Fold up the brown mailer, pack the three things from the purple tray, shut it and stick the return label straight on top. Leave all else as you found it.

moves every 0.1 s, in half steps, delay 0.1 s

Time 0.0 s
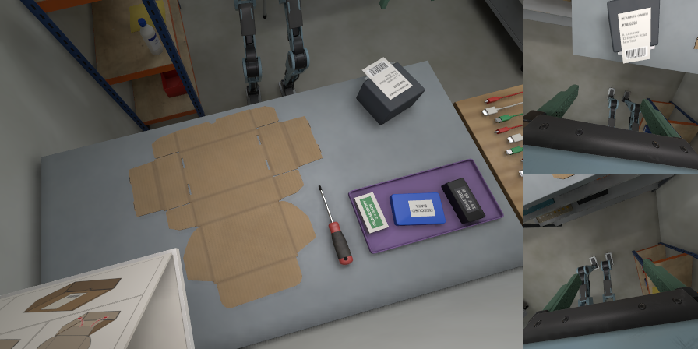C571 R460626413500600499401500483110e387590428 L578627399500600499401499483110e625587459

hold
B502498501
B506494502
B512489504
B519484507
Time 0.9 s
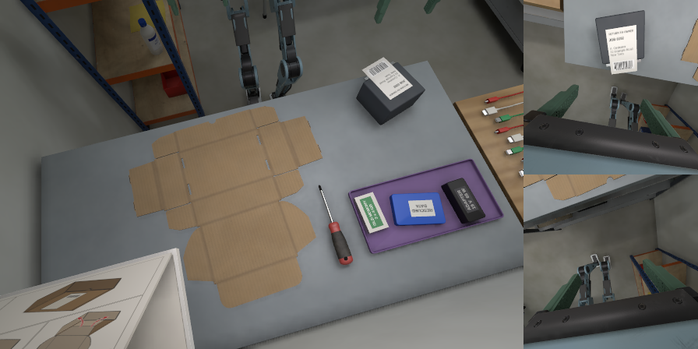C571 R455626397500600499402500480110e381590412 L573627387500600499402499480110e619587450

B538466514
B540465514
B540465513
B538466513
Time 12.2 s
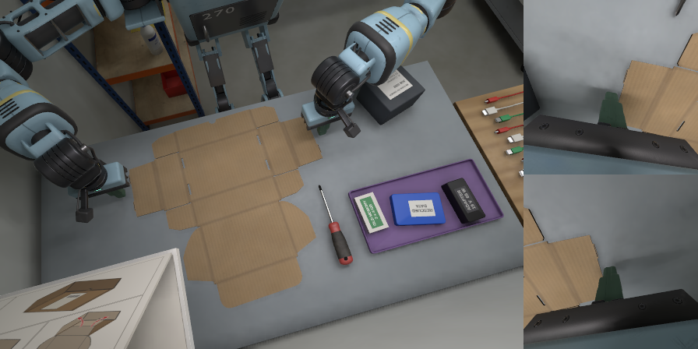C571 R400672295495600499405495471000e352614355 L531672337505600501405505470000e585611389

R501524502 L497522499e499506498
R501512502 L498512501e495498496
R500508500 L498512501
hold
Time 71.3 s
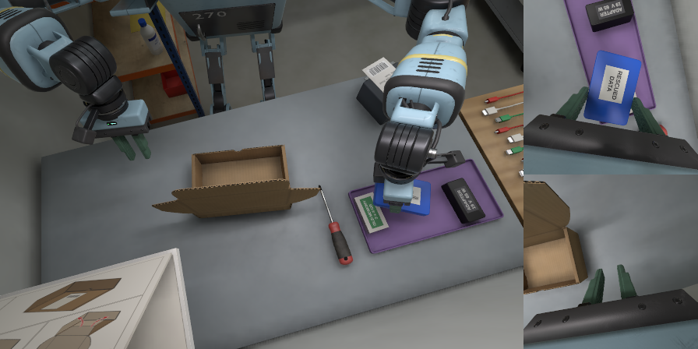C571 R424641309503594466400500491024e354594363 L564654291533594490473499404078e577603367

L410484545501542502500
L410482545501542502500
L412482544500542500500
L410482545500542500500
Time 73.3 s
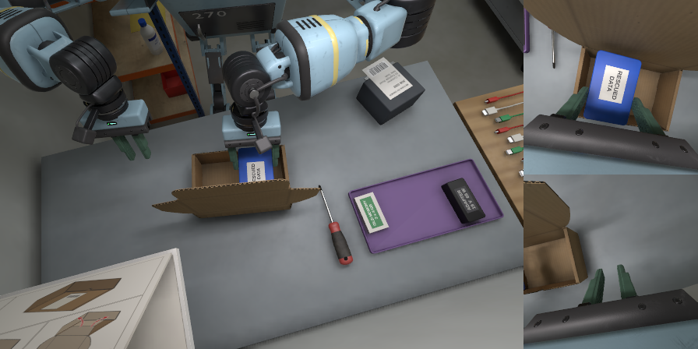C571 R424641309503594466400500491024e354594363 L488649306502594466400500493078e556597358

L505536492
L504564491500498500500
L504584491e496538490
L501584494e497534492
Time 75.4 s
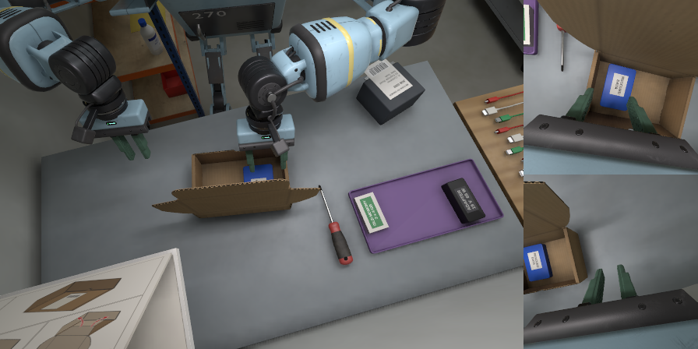C571 R424641309503594466400500491024e354594363 L497651305503594465401499490061e564598361

L602508489500494500500e567506538
L601508490500494500500
L599506491
L602508492500496500500
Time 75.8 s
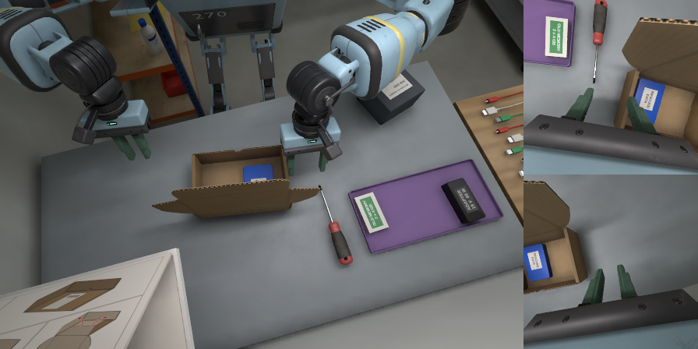C571 R424641309503594466400500491024e354594363 L519652303504594465401499486061e578601369

L603508491500494500500
L601508490502494499500e541506538
L599508491501494497500
L601508490499494498500
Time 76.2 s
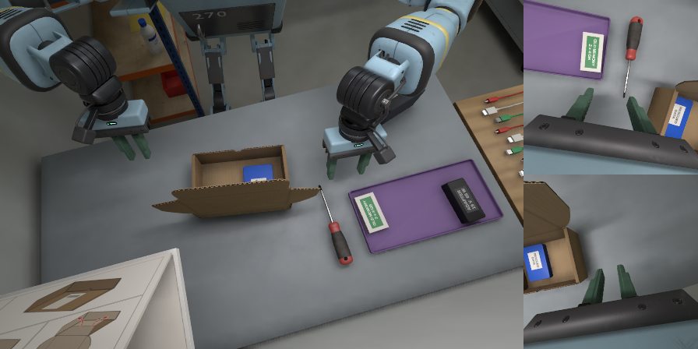C571 R424641309503594466400500491024e354594363 L542654301505594466402499482061e590604378

L602508492500494500500
L602508492500494500500
L601508490500494500500e523510528
L602508489e518504524
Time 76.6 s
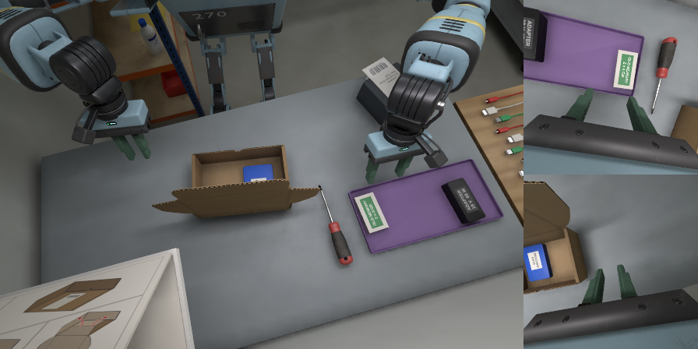C571 R424641309503594466400500491024e354594363 L564656299507594466402499478061e597607386

L601508490499496498500e516508521
L602508492499494498500e512510516
L602506492500494500500e510508515
L596506491500494500500e504506507
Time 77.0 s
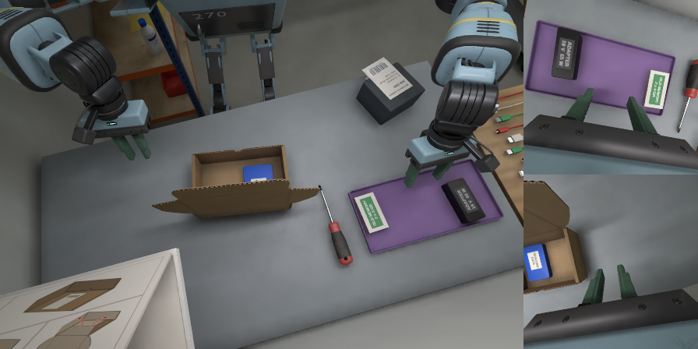C571 R424641309503594466400500491024e354594363 L587658297508594467403499474061e600609391

L587508492499494498500
L568506495
L547502496
L524500497500498500500
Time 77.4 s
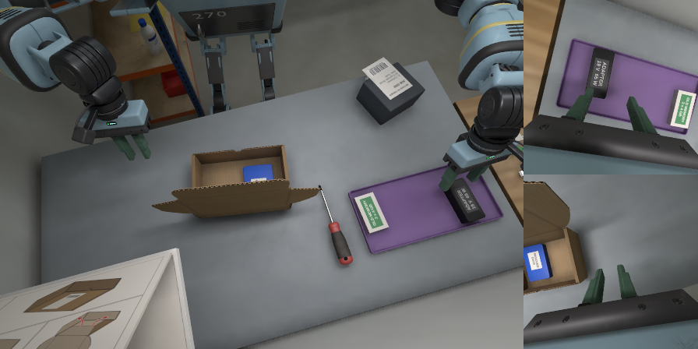C571 R424641309503594466400500491024e354594363 L605659295509594467404499471061e601611391

hold
L500500500
hold
L502502499
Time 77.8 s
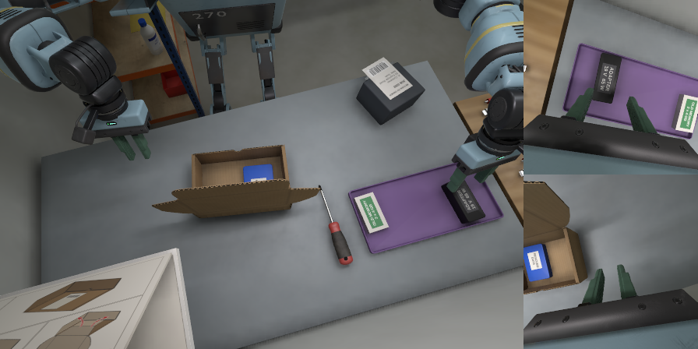C571 R424641309503594466400500491024e354594363 L608659295509594467404499470061e601611391

L506512494
L511522488
L515536483
L514546481
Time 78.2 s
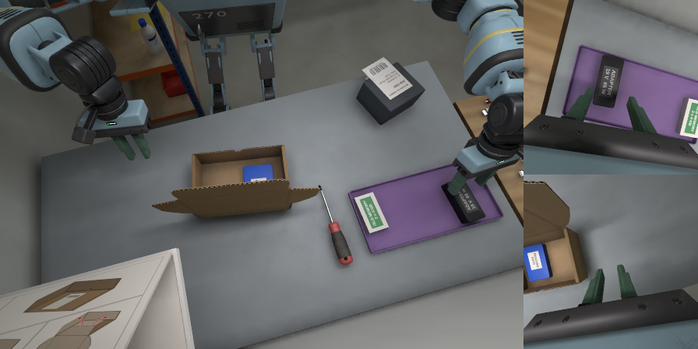C571 R424641309503594466400500491024e354594363 L610663293509594467405499470061e600612389

L509542485
L505530490499500498467
L502516496
hold
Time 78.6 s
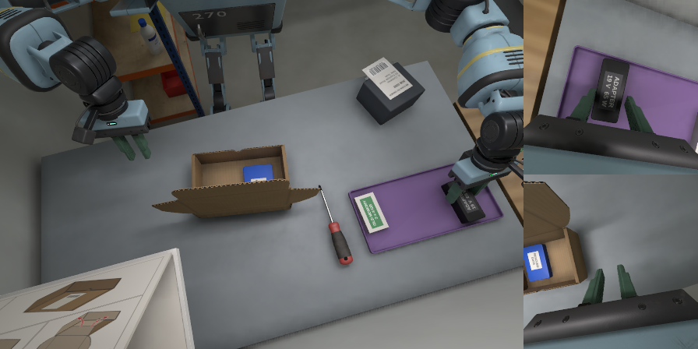C571 R424641309503594466400500491024e354594363 L612671290510594467405500470047e598616386

hold
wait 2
L498486501
L497466502e501480497
L495440503e501468502
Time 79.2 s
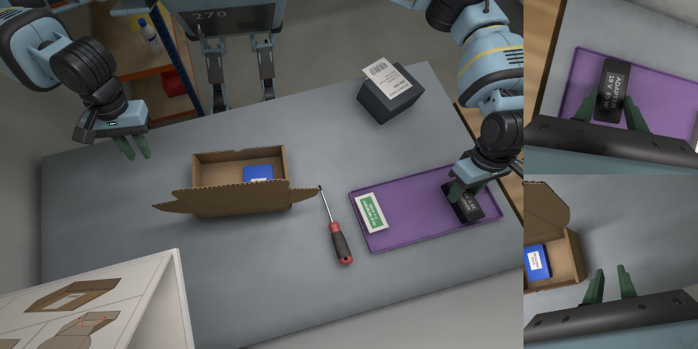C571 R424641309503594466400500491024e354594363 L612669291510594467404500470046e598616386

L484426508
L455438515
L423462521500504500500
L405478523
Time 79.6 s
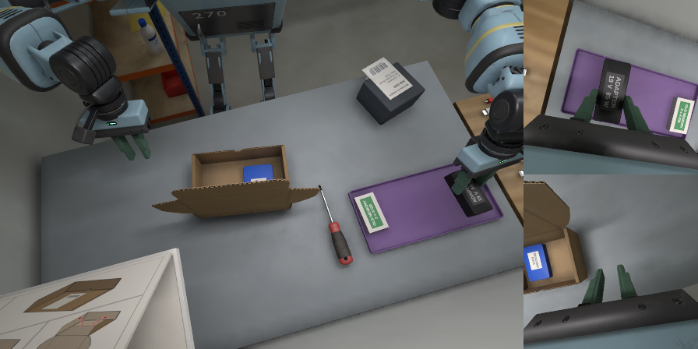C571 R424641309503594466400500491024e354594363 L605656293510594466404500471046e599610388

L404484524501504502500
L402486525501506502500e502488506
L400488526e498486501
L400488526500504500500e494486494
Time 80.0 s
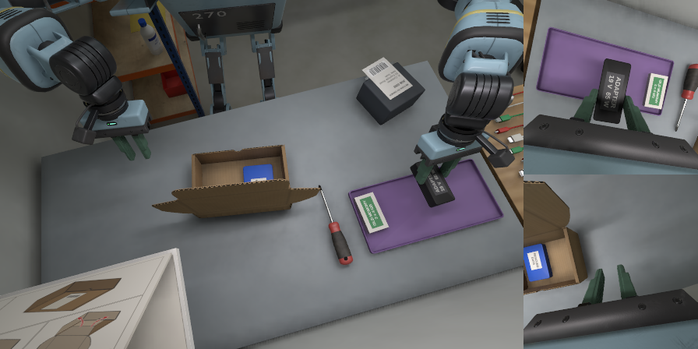C571 R424641309503594466400500491024e354594363 L584653298509594466403500474046e600608391

L399488524501506502500e491488489
L400488526e486488483
L402488525500504500500e482484479
L402488525500506500500e480486477
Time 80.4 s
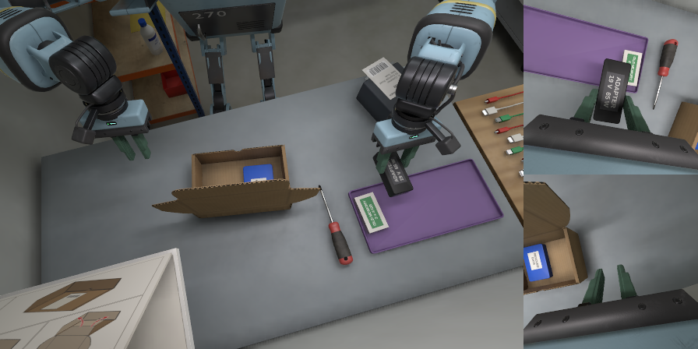C571 R424641309503594466400500491024e354594363 L562650304508594466403500477046e599605389

L402488525e474484471
L402486525499504503500e471482469
L402490525500504500500e467482467
L400488521500504500500e459478462
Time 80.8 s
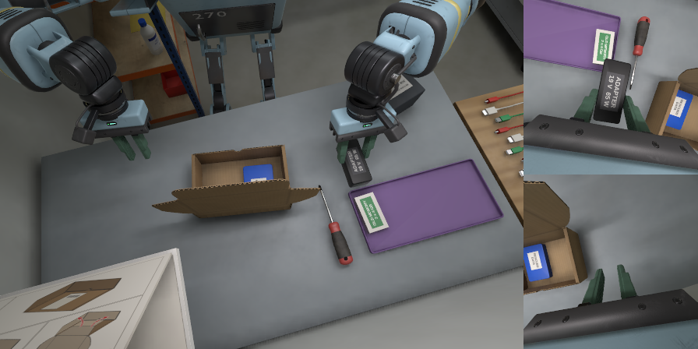C571 R424641309503594466400500491024e354594363 L540648309506594466402499480046e593601383

L399490517500506500500
L400492511
L399494505500504500500
L398496496501506502500e430484454
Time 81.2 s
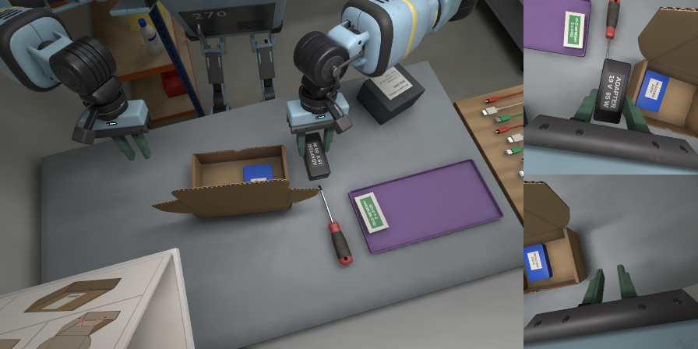C571 R424641309503594466400500491024e354594363 L518646312506594466401500483046e582597373

L398498489499506503500e424486456
L401498483498504501500e418492457
L402500480498504501500e413494461
L400502481500504500500
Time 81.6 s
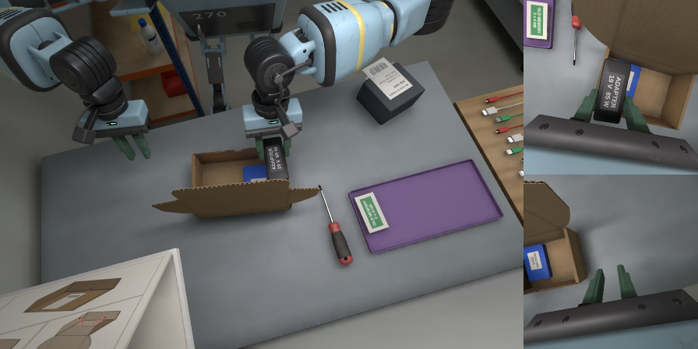C571 R424641309503594466400500491024e354594363 L495646309504594466401500487046e566595363

L400502481500504500500
L404502480498504501500
L410500482498504501500
L431500485498504501500e435500492
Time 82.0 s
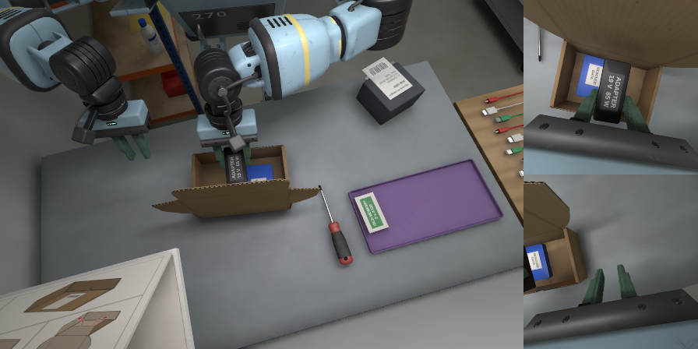C571 R424641309503594466400500491024e354594363 L474646305503594466401499490046e545595356

L456500490
L481498496
hold
hold
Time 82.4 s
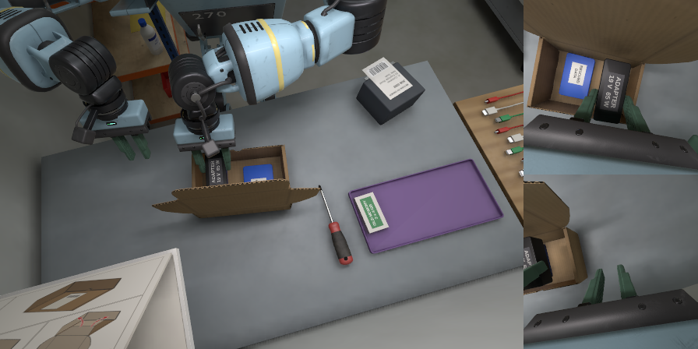C571 R424641309503594466400500491024e354594363 L465647303502594466400499491046e535596354

hold
L501516497
L502538492
L502566492
